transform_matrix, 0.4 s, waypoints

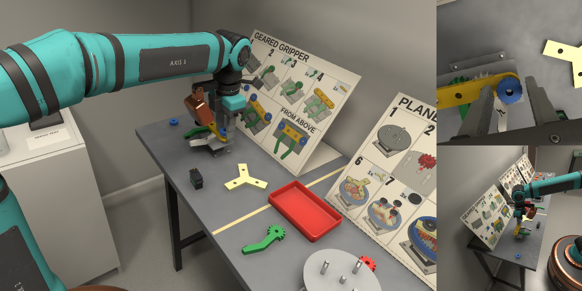R 608 78 91, 0 0 -100, -17 -99 0, 40. Camera 123 -422 568, 54 58 -61, 75 -66 3
matrix: 0.985 -0.172 0.000 0.608 -0.172 -0.985 0.001 0.078 0.000 -0.001 -1.000 0.091; gripper: 0.040

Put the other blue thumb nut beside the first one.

matrix: 0.440 -0.898 -0.001 0.609 -0.898 -0.440 0.000 0.078 0.000 0.001 -1.000 0.090
